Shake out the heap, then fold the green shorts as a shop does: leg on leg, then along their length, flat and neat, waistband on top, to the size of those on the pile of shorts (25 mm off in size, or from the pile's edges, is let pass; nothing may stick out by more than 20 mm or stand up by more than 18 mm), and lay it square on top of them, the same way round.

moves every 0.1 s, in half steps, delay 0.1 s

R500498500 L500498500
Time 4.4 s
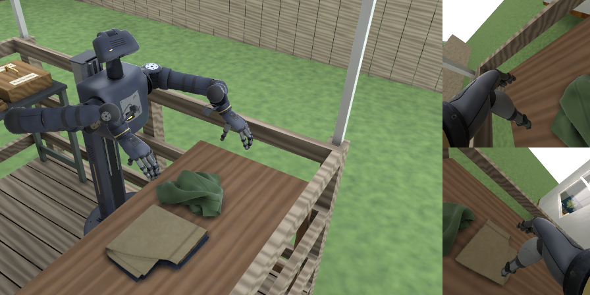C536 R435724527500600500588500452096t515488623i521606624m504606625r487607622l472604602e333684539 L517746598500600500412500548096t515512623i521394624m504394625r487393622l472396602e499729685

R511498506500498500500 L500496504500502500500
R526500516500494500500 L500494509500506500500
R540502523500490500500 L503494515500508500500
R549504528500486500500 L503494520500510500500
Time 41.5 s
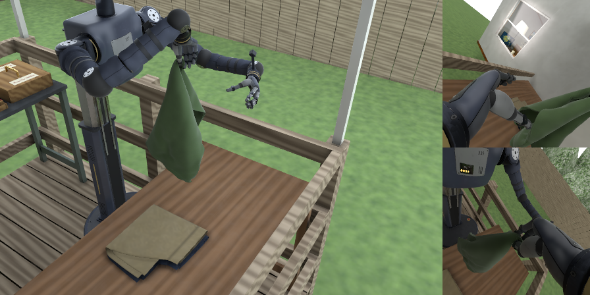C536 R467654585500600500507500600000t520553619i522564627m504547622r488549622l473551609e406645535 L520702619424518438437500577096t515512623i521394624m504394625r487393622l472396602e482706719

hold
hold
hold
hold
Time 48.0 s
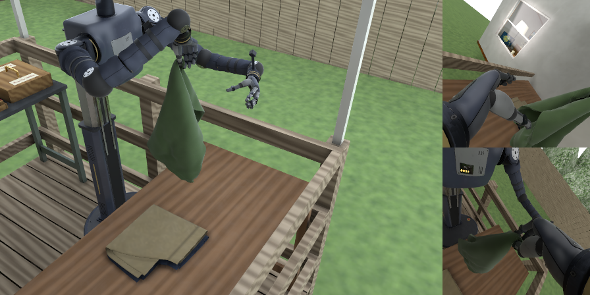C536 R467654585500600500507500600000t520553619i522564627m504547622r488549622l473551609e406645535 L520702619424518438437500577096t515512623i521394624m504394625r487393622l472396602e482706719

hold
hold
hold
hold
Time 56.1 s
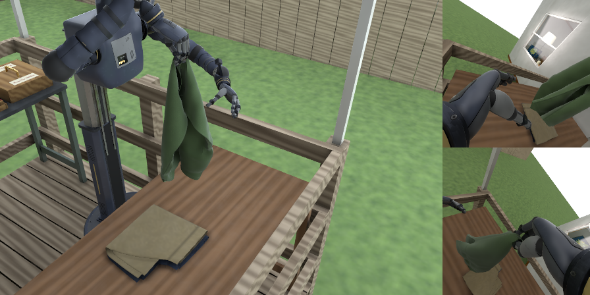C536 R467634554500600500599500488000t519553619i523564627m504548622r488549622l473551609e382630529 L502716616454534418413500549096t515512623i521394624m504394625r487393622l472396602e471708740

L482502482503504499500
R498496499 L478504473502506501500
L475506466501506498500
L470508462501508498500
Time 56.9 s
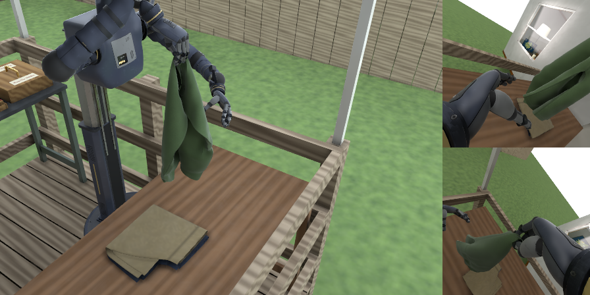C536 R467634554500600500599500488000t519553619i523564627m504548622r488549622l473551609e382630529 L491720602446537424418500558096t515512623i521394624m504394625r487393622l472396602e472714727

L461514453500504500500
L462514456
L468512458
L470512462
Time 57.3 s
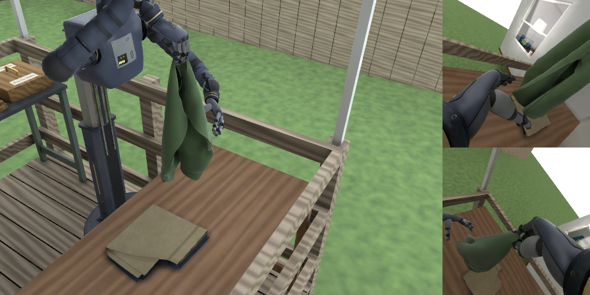C536 R467634553500600500599500488000t519553619i523564627m504548622r488549622l473551609e382630529 L483723592444537426420500560096t515512623i521394624m504394625r487393622l472396602e469720718

L472512467
L477510475
L483508480
L490502488
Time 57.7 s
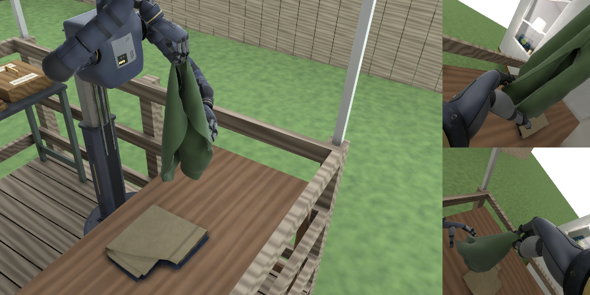C536 R467634553500600500599500488000t519553619i523564627m504548622r488549622l473551609e382630529 L478726585444537426420500560096t515512623i521394624m504394625r487393622l472396602e466723712

hold
hold
Lt500498501i500502501m500503500r500503500l500502501
Lt500491502i500504501
Lt500498501i500502501
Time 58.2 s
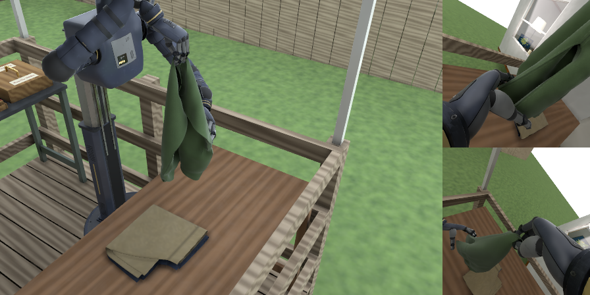C536 R467634554500600500599500488000t519553619i523564627m504548622r488549622l473551609e382630529 L477726584444537426420500560096t515511623i521395625m504395625r488395622l472397603e465723711

hold
Lt500501500i500502500m500503500r500503500l500501501
Lt500494501i500504501m500501500l500502501
Lt500495500i500504500m500503500r500503500l500500501
Lt500493501i500504501r500504500l500503502
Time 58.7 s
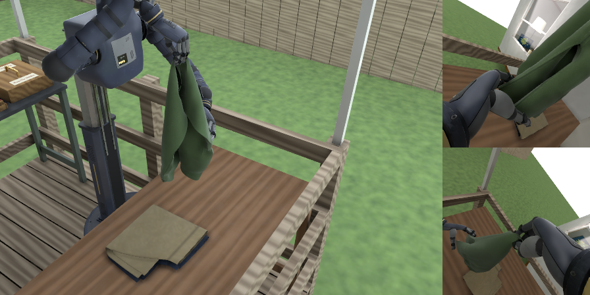C536 R467634553500600500599500488000t519553619i523564627m504548622r488549622l473551609e382630529 L477726584444537426420500560091t515505625i521400626m504398625r488399622l472399604e465723711

Lt500478502i500512502m500508501r500506500l500505503
Lt500497500i500501500m500502500l500504502
Lt500492500i500503500m500502500r500503500l500504502
Lt500491499i500505500m500503500r500502500l500502501
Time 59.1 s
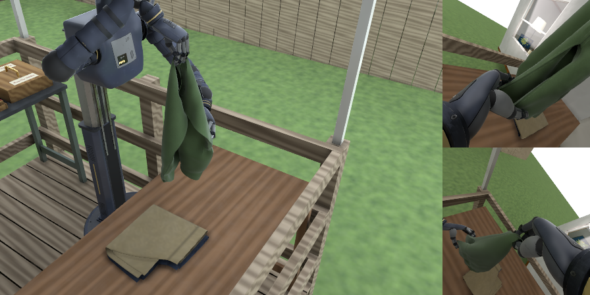C536 R467634553500600500599500488000t519553619i523564627m504548622r488549622l473551609e382630529 L477726584444537426420500560073t515493626i521407627m504403626r488404622l472404607e465723711

Lt500507499i500499499m500503500r499500500l500499500
Lt500497500i500501500m500504500r500504500l500502501
Lt501487498i500507500m500507500r500505500l500504501
Lt502470495i500515500m500509499
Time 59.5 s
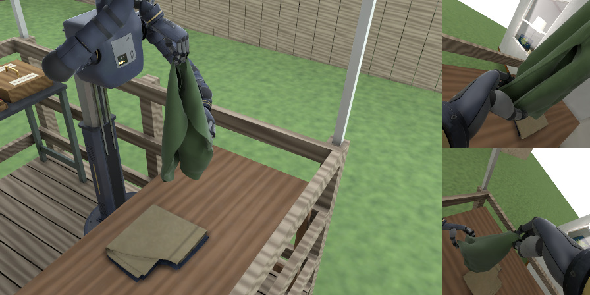C536 R467634553500600500599500488000t519553619i523564627m504548622r488549622l473551609e382630529 L477726584444537426420500560070t515492626i521408626m504407626r487407622l472406607e465723711

Lt502465491i499520499m500512499r500504500l500503501
Li500518497m500514498r500511500l500510501
Lt500489496i500513497m500514499r500514500l500511501
Lt499506502i500502499m500506500r500509500l500507501
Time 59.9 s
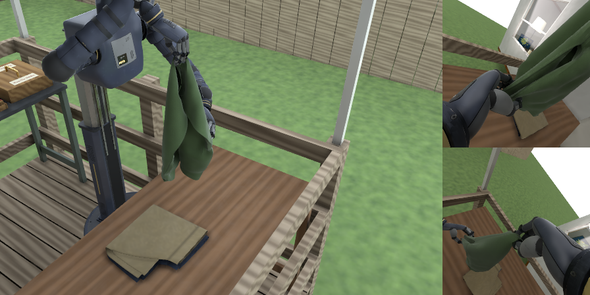C536 R467634553500600500599500488000t519553619i523564627m504548622r488549622l473551609e382630529 L477726584444537426420500560014t517455618i521431625m504422624r487416622l472415609e465723711

Lt498525506i500488501m500495501r500498500l500497500
Lt498535506i500481501m500488501r500492500l500493500
Lt499529504i500484501m500489501r500492500
Ll500497500
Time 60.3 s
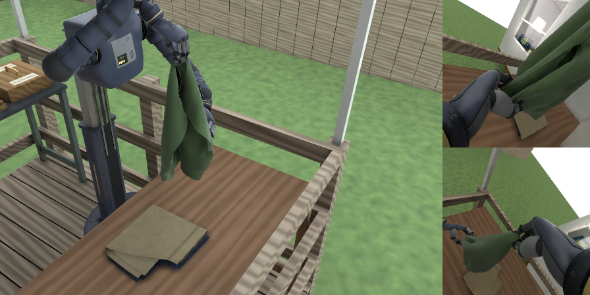C536 R467634553500600500599500488000t519553619i523564627m504548622r488549622l473551609e382630529 L477726584444537426420500560048t515482624i521419625m504418625r487417622l472413610e465723711

hold
hold
Lt500498500i500503500m500503500r500503500l500503500
Lt500489500i500504500m500502500r500506500l500506500
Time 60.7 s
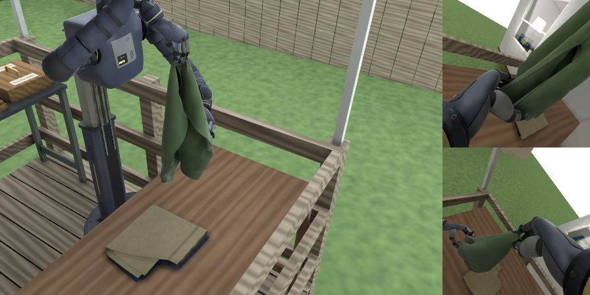C536 R467634553500600500599500488000t519553619i523564627m504548622r488549622l473551609e382630529 L477726584444537426420500560063t515492624i521414625m504414625r487414622l472412610e465723711

Lt501479498i500509500m500505499
Lt502473496i500512499m500506499r500504500l500503499
Lt501481496i500511499m500508499r500505500l500504500
Lt500492499i500507499m500507500r500508500l500507500
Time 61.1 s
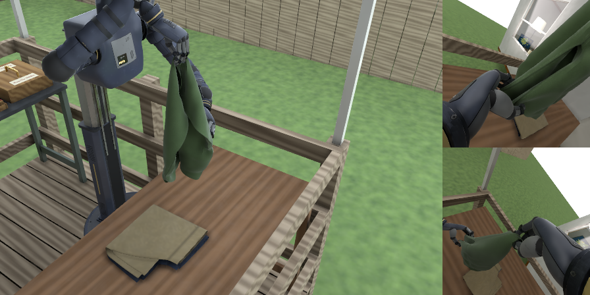C536 R467634553500600500599500488000t519553619i523564627m504548622r488549622l473551609e382630529 L477726584444537426420500560031t516469622i521425625m504420625r487420622l472418609e465723711

Lt499501501m500506500r500508500l500508500
Lt499506502i500499500m500502500r500504500l500504500
Lt499513502i500496500m500499500r500498500l500498500
Lt499516502i500494501m500496501r500495500l500495500
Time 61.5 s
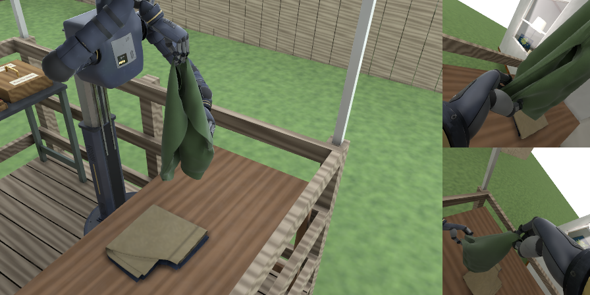C536 R467634553500600500599500488000t519553619i523564627m504548622r488549622l473551609e382630529 L477726584444537426420500560026t516468623i521429624m504426624r487428622l472426609e465723711

hold
Lt500507501
Lr500499500l500499500
hold
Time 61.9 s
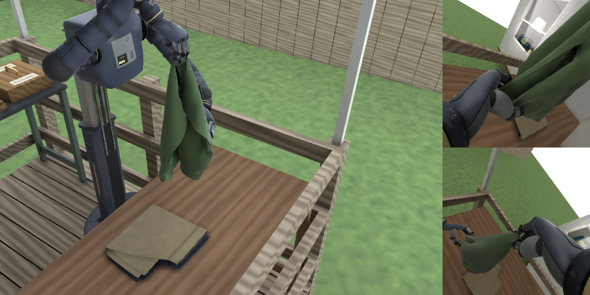C536 R467634553500600500599500488000t519553619i523564627m504548622r488549622l473551609e382630529 L477726584444537426420500560045t515483624i521424625m504423625r487423622l472421609e465723711

Lt500498500i500502500m500503500r500502500l500502500
Lt501489498i500504499m500503499r500506500l500506500
Lt501480496i500509499m500505499
Lt502475494i500512498m500506499r500505500l500505500
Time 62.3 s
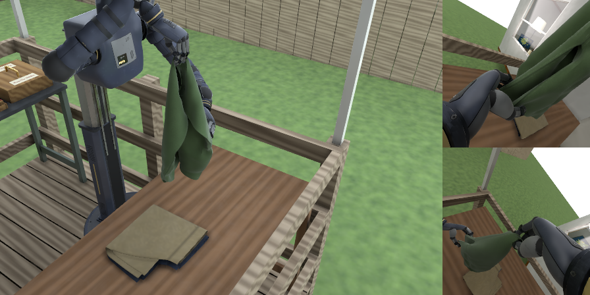C536 R467634553500600500599500488000t519553619i523564627m504548622r488549622l473551609e382630529 L477726584444537426420500560036t515477624i521426625m504425625r487426622l472425609e465723711

Lt502480494i500512498m500507499r500504500l500504500
Lt501486496i500510498m500507499r500505500l500505500
Lt500495499m500505499r500506500l500506500
Lt499502502i500502500r500506500l500506500
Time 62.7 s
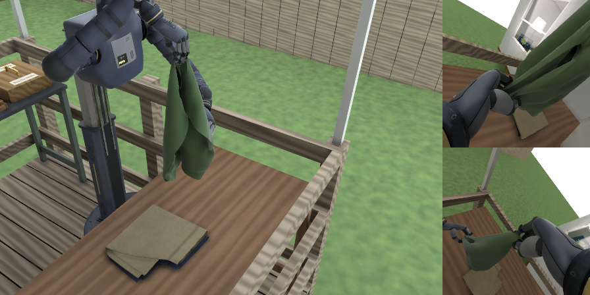C536 R467634553500600500599500488000t519553619i523564627m504548622r488549622l473551609e382630529 L477726584444537426420500560004t517455618i521439623m504433624r487432622l472430609e465723711

Lt499501501i500503500m500503500
Lt500499500i500504499m500503500r500503500l500503500
Lt500499501i500503500r500502500l500502500
Lt500502501i500501500r500503500l500502500
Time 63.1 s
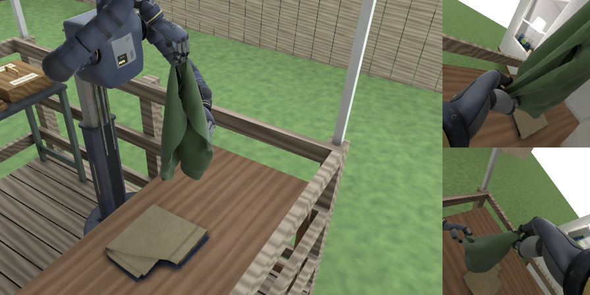C536 R467634553500600500599500488000t519553619i523564627m504548622r488549622l473551609e382630529 L477726584444537426420500560004t517457620i521440624m504437624r487438622l472436609e465723711

Lt499505502i500500501m500500501l500502500
Lt499505502r500503500l500503500
Lt499505502i500499501
Lt499504501
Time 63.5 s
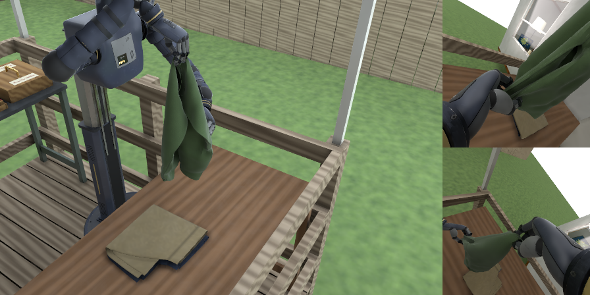C536 R467634553500600500599500488000t519553619i523564627m504548622r488549622l473551609e382630529 L477726584444537426420500560009t516462623i521440625m504437625r487441622l472439609e465723711

Lt500503501r500501500l500501500
hold
hold
Li500499500
